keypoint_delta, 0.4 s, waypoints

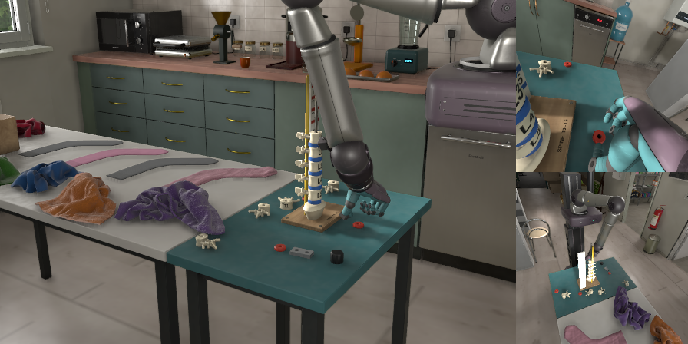R 225 533 1264, -20 94 28, 82 0 58, 22, tips 16 21 107, 17 73 108, 7 44 74, -10 40 66, -21 39 59. Base. Camera 561, 0 32 95, 100 1 0

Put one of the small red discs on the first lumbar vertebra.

R505530504508502504497502495t501505500i501495500m500500500r500500500l500500500
